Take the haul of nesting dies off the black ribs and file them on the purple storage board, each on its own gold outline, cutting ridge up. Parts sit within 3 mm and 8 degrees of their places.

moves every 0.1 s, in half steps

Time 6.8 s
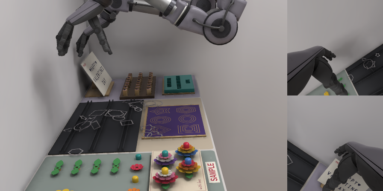C517 R448577646500600500400500506096t515488623i526605624m505606625r484606622l460602603e550539633 L455551530500600500600500495096t515512623i526395624m505394625r484394622l460398603e549543537

hold
Rm500498500
Rm500481499r501490501l500498501
Rm500456485r504458494l505476507
Rm500446462r505437467l511447495
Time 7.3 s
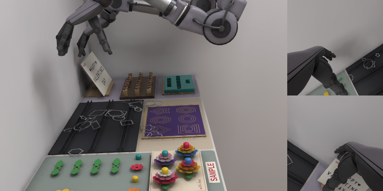C517 R448577646500600500400500506091t515488623i526605624m505582622r486588622l462594607e550539633 L455551530500600500600500495096t515512623i526395624m505394625r484394622l460398603e549543537

Ri500499500m500461457r503451447l512441467
Rm500484470r501480455l507464454
Rm500496488l501491467
Ri500501500m500499494r500500493l499502486
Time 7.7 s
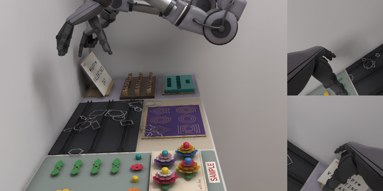C517 R448577646500600500400500506071t515488623i526604625m505544578r489540568l473536566e550539633 L455551530500600500600500495096t515512623i526395624m505394625r484394622l460398603e549543537

Rm500500496r500500498l500501494
R500494500 L500494500
R500480500e500482500 L500480500e500482500
R500466500e500464500 L500466500e500464500
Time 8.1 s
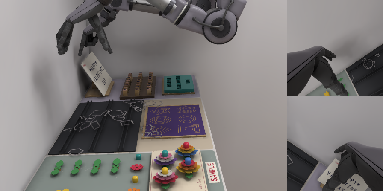C517 R448575646500600500400500506072t515488623i526605625m505544575r489540566l473537560e550538633 L456549530500600500600500495096t515512623i526395624m505394625r484394622l460398603e548542537

R498460499e500458500 L498460499e502458501
R500464500e500460500 L500464500e502460501
R500474500e500470500 L500474500e502470501
hold
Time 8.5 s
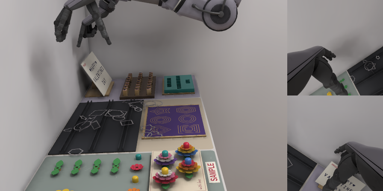C517 R447567646500600500400500506072t515488623i526605625m505544575r489540566l473537560e550529633 L455541530500600500600500495096t515512623i526395624m505394625r484394622l460398603e549533537

R502500501
hold
hold
L500498500
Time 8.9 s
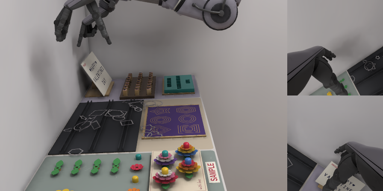C517 R448567646500600500400500506072t515488623i526605625m505544575r489540566l473537560e550529633 L455542530500600500600500495096t515512623i526395624m505394625r484394622l460398603e549533537

R504500501500502500500t500502501i500498501
R515500505497508497500t500506501i499494501 L504500499
R525500508495512494500t500509501i499491501 L508502500
R519500508497508495500t500511501i499490500 L513506500
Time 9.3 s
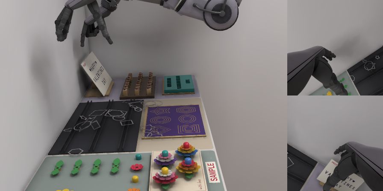C517 R451567647502600498401502511063t515493624i525598626m505544575r489540566l473537560e552530633 L456542530500600500600500495096t515512623i526395624m505394625r484394622l460398603e549534537

R508500502499504498500t500511500i499491499 L515506500
Rt500507500i499491494 L509502499
Ri499490490
R498500499t500501496i500491487
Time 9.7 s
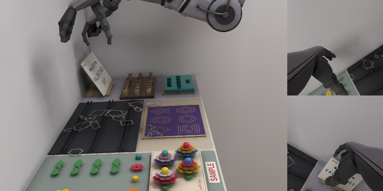C517 R452567647503600498401503512045t515504625i524584620m505544575r489540566l473537560e553530633 L458542530500600500600500495096t515512623i526395624m505394625r484394622l460398603e551534536

Rt500505492i500496493
Rt500509488i500496495
Rt500510487i500497497 B500501500
Rt500505499i500495497m500500499r500500499l500500499 B501502501
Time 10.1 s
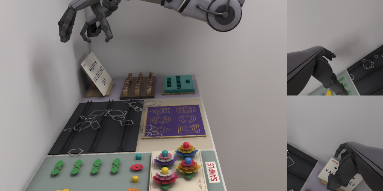C517 R451567647503600498401503512032t515514612i524577610m505544575r489540566l473537560e552530633 L458542530500600500600500495096t515512623i526395624m505394625r484394622l460398603e551534536

R500500500t500510502i499489496m500500497r500500497l500500498 B502504502
Rt500501497i500501500m500499500r500501500l500501500 B503505502
Rt500503496i500499500m500499500r500501500 B504506503
Rt500496496i501506502m500500501r500500502l500500501 B505507503
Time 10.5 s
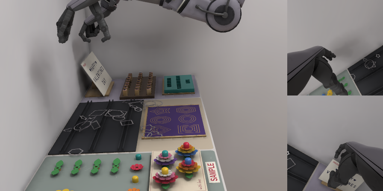C517 R450567644503600498401503512024t515519610i523573609m505543574r489541565l473538559e551530630 L457542527500600500600500495096t515512623i526395624m505394625r484394622l460398603e550534534

Rt500498498 L500500500 B505508503
B505508504
Rt500499499 B505508504
B505509504
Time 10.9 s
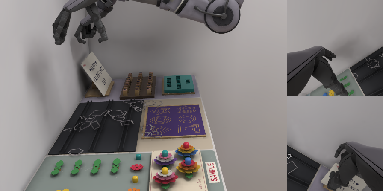C517 R447567639503600498401503511028t515517608i524576610m505543574r489540566l473538559e548530627 L456542522500600500600500496096t515512623i526395624m505394625r484394622l460398603e549534530

B505509503
B504508503
B504507503
B504506503
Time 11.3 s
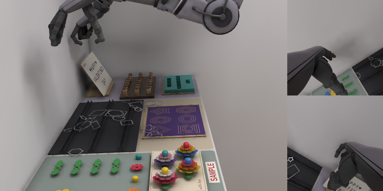C517 R444567634503600498401503510028t515516608i524576610m505543574r489540566l473538559e545530622 L454542517500600500600500497096t515512623i526395624m505394625r484394622l460398603e547534526

B503505503
B502503502
B501502501
hold
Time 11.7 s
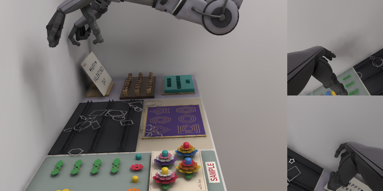C517 R443567632503600498400503509028t515516608i524576610m505543574r489540566l473538559e544530621 L454542515500600500600500498096t515512623i526395624m505394625r484394622l460398603e546534524

hold
B501501500
B502502501
B502503501
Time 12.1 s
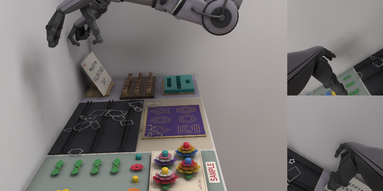C517 R442567631503600498400503509028t515516608i524576610m505543574r489540566l473538559e544530620 L453542514500600500600500498096t515512623i526395624m505394625r484394622l460398603e546534523

B502504501
B502504502
B502504502
B502504502
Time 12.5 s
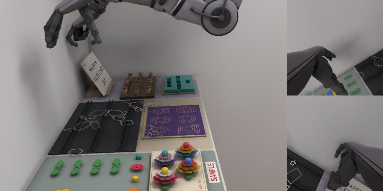C517 R441567629503600498400503508028t515516608i524576610m505543574r489540566l473538559e543530618 L453542512500600500600500499096t515512623i526395624m505394625r484394622l460398603e545534522

B503504502
B503504502
B502503501
B501502501
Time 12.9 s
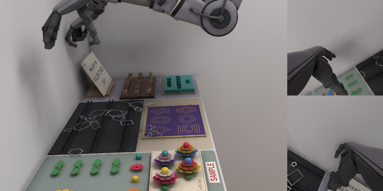C517 R440567626503600498400503508028t515516608i523575610m505543574r489540566l473538559e542531616 L452542509500600500600500499096t515512623i526395624m505394625r484394622l460398603e545534520

B501502501
Ri500503500
hold
hold
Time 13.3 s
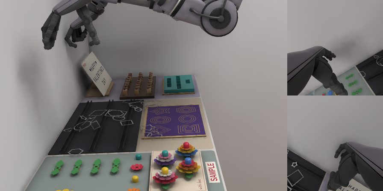C517 R440567626503600498400503508028t515516608i523575610m505543574r489540566l473538559e542531616 L452542509500600500600500499096t515512623i526395624m505394625r484394622l460398603e544534519

hold
R498500499500500500500i500504499
hold
Ri500504500
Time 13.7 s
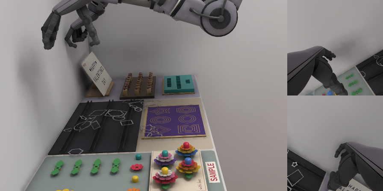C517 R440568626502600498400503508028t515516608i524576609m505543574r489540566l473538559e542531616 L452542509500600500600500499096t515512623i526395624m505394625r484394622l460398603e544534519

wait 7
R498500499
hold
hold
hold
Ri500501500
R498498501
R503498509 L502500501
R512498522 L506502500
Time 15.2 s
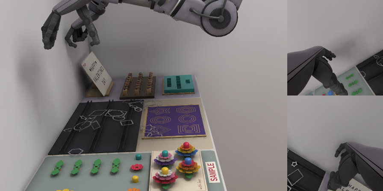C517 R441567627502600497400502508029t515516608i524578610m505543574r489540566l473538559e543531616 L452542509500600500600500499096t515512623i526395624m505394625r484394622l460398603e545535519

R533500544i500499500 L513504500
R553502560 L519506500
R573504570500508500500 L527508502
R590504576500516500500i500499500 L531510501
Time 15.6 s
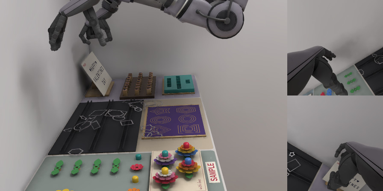C517 R454568640502600497401502512029t515516608i524577610m505543574r489540566l473538559e552537624 L457544509500600500600500499096t515512623i526395624m505394625r484394622l460398603e548536519

R602506571500524500500 L536512499
R609506567502532501500 L538512499
R613508560502536501500 L540514500
R615508554502536501500 L542514498
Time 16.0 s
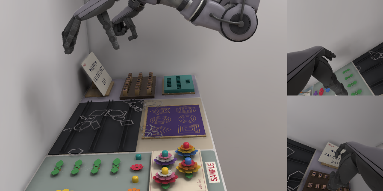C517 R478569655500600498407501536029t515516608i524577610m505543574r489540566l473538559e575541633 L465547509500600500600500499096t515512623i526395624m505394625r484394622l460398603e557539518

R616510550502534499500 L546514500
R616512544502532499500 L546514500
R619512541502530501500 L544514501
R622512538502528501500 L546516500
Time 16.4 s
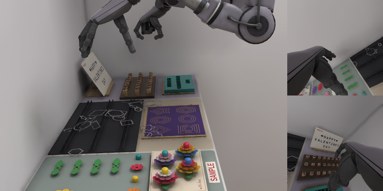C517 R505571664500600499418500557029t515516608i524577610m505543574r489540566l473538559e602538640 L475550509500600500600500499096t515512623i526395624m505394625r484394622l460398603e568541518

R622514533501524498500 L544516499
R625516530501520498500 L540512500
R623516527502516499500 L537512501
R619514522502512501500 L534512500
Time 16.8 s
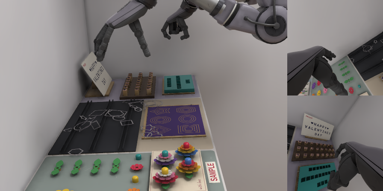C517 R532574671500600500427500568029t515516608i524577610m505543574r489540566l473538559e629524650 L484553508500600500600500499096t515512623i526395624m505394625r484394622l460398603e578541517

R610514517500508500500 L528508498
R592514514 L523506501
R566510510500502500500 L515506500
R546506508 L513504500
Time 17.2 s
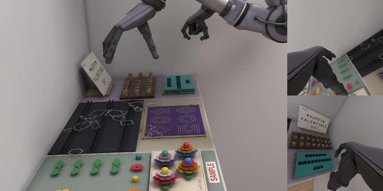C517 R550577673500600500429500570029t515516608i524577610m505543574r489540566l473538559e645504658 L489554508500600500600500499096t515512623i526395624m505394625r484394622l460398603e585541516

R522504503
L500500500
hold
hold
hold
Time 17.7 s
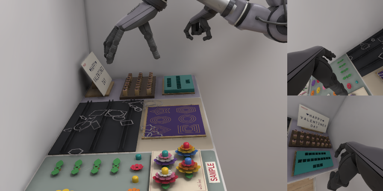C517 R552577674500600500429500570029t515516608i524577610m505543574r489540566l473538559e647501660 L489554508500600500600500499096t515512623i526395624m505394625r484394622l460398603e585541516

B502504502
B507511505
B512521509
B517530513
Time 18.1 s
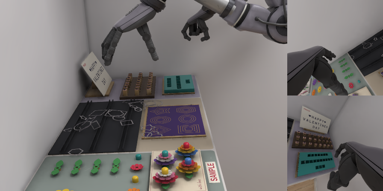C517 R548577669500600500428500569029t515516608i524577610m505543574r489540566l473538559e643501656 L488554503500600500600500501096t515512623i526395624m505394625r484394622l460398603e584541512

B522538516
B525545519
B528550521
B530554523
